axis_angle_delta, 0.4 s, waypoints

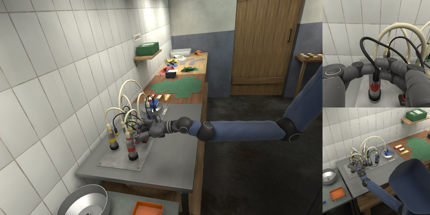R 972 -463 195, 90 -38 -20, -40 -92 -4, 1, tips 0 -14 157, 15 5 158, -15 15 161. Base. Camera 883 288 701, -8 -88 -47, -98 15 -12

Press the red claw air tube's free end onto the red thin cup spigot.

position: 0.5 -0.2 -0.2; rotation: -0.67 -0.45 0.59 0.3; gripper: 0.0; thumb: 0.0 1.8 -1.2; index: 0.0 -1.3 -0.8; middle: 0.0 -2.0 -1.1
base: 0.0 0.0 0.0
